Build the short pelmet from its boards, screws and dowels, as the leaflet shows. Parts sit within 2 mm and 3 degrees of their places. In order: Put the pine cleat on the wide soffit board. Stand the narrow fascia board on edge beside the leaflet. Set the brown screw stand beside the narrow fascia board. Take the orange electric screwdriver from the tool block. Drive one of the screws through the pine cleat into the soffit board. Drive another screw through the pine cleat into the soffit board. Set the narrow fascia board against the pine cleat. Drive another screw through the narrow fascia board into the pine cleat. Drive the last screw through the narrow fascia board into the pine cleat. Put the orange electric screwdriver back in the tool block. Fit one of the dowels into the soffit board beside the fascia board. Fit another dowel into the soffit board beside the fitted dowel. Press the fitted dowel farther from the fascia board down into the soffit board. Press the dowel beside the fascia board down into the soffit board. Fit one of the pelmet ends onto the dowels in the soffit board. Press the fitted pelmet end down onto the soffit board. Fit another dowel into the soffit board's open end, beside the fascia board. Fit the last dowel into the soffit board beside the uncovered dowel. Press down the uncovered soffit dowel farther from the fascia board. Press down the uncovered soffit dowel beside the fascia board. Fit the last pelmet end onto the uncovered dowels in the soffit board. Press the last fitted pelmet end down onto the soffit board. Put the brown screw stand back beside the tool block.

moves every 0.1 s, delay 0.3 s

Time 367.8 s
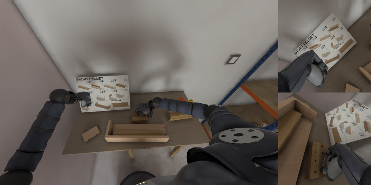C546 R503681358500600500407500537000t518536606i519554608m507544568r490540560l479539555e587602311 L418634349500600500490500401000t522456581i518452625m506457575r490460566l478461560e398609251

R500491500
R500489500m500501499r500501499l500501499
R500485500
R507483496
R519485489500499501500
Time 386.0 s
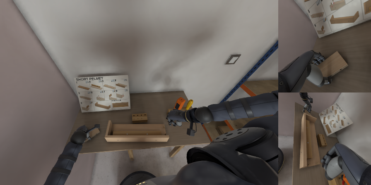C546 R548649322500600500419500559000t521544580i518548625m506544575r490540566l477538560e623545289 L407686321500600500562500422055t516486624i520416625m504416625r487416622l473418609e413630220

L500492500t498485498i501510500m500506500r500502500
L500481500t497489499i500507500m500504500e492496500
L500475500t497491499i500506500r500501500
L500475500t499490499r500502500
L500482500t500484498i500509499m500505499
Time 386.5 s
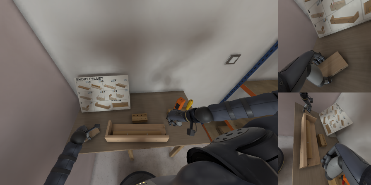C546 R548649322500600500419500559000t521544580i518548625m506544575r490540566l477538560e623545289 L407682321500600501562501422057t515488625i521416626m504416626r488416622l473421609e412629220

L500492500t502475496i500513499m500508499r500503500
Lt502469494i500516498m500509498r500504500
hold
Lt502472494
Lt502473495i499515498
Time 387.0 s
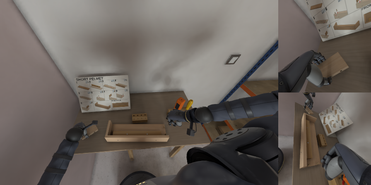C546 R548649322500600500419500559000t521544580i518548625m506544575r490540566l477538560e623546290 L407674321500600500562500422057t514488624i521417625m504416625r488416622l473421609e410629221

Lt502475496i499514499
R501500500e502503496 Lt501476496i500513499m501508499
Re503505494 Lt500478497i500512499m501507499
Lt500479497i500511499m501506499
Re501506496 Lt500480497r500503500
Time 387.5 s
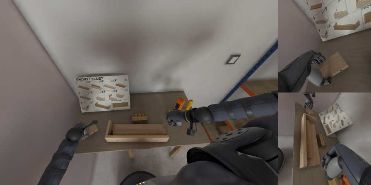C546 R548649322500600500419500559000t521544580i518548625m506544575r490540566l477538560e623546289 L407674321500600500562500422056t515488624i521417626m504417625r487417622l473421609e410629220

Lt500481497m500506499
R499500500 Lt500480497
Re501503498
Lt500477497i500512499m500507499
Li500513499
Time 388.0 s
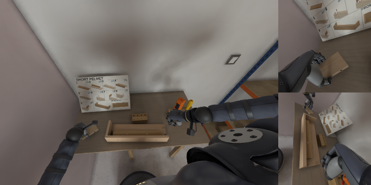C546 R548649322500600500419499559000t521544580i518548625m506544575r490540566l477538560e624548287 L407675321500600500562500422057t515488624i521417625m504417625r487417622l473421609e410629221

hold
Lt500477496
Ri499501500 Lt500476496
Rt499500510i499510503m500500505r500500501
Rt497490532i499530505m499504523r500498515l501498507
Rt495465543i501547502m498527543r498511540l500503529
Rt495446532i503546498m498551544r497549554l497529547
Rt497457514i505532495m499558527r496566540l493557538
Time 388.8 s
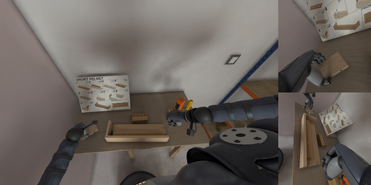C546 R548649322500600500419500559000t521544585i517551626m506543577r490540567l477538560e625549286 L407675321500600500562500422056t515488624i521417626m504417625r487416622l473421609e410629221

Rt499474500m500532508r499555515l494561515
Rt500489498m500518500r501523499l498538497
Ri500503499r501509498l500517493
hold
hold
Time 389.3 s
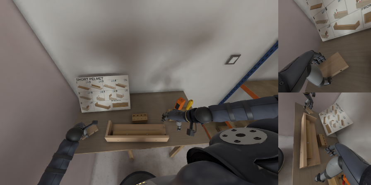C546 R548649322500600500419500559095t515492624i521603625m504600626r487601623l471594607e625549286 L407675321500600500562500422056t515488624i521417626m504417625r487416622l473421609e410629221

Rt500505502i500494501m500495500r500494500l500494503 L502493500502500502500
Rt500512502i500488501m500488500r500488500l500489505 L505485499505501505500
Ri500487501r500488500l500489504 L508477498509501509500
R498499500t499512501i500489500m500488500r500489500l500489502 L510472497511501511500
R489498501498501499500t500508500i500489500m500488500r500488500l500487500 L513471496512502512500
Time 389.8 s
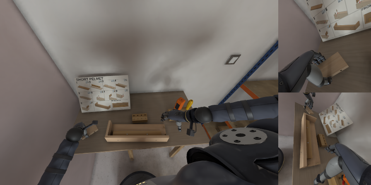C546 R548649322500600500419500559096t516489624i521602625m504603625r488603622l472597606e625549286 L407672321497600503562504421056t515488624i521417626m504417625r487416622l473421609e410629219

R477497503497501498500i500489500m500488500r500488500l500489500 L515474496512502513500
R462496505495502498500t500502498i500489500m500488500r500488500l500496500 L518480497512501513500
R452494507494503498500t500507499i500489500m500488500r500489500l500497500 L522485498512501512500e512506490
R448492507493504497500t500510500i500495500m500495500r500495500 L527491498513502513500e514506491
R447492506493504497500t500511500i500496500m500495500r500496500 L531495497513502513500e518506491
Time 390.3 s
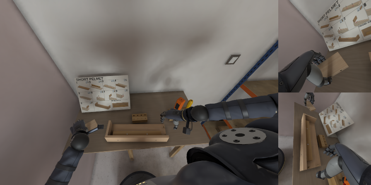C546 R541648323502600497420503560064t515504625i521582626m504584625r488583622l472578609e622556292 L413658320476594525555534424056t515488624i521417626m504417625r487416622l473421609e415631212

R447493506494504497500t500501500m500499500r500498500 L533499496512501513500e521506493
R447493507494504497500t500503499i500496499m500496499 L534501496512501513500e521505496
R447492507493503497500t500503500i500499500m500499500 L535502496513502513500e519505498
R447493507493503497500t500506500 L535502496513502513500e517504502
R446493507494504497500t500501500 L535503496512502513500
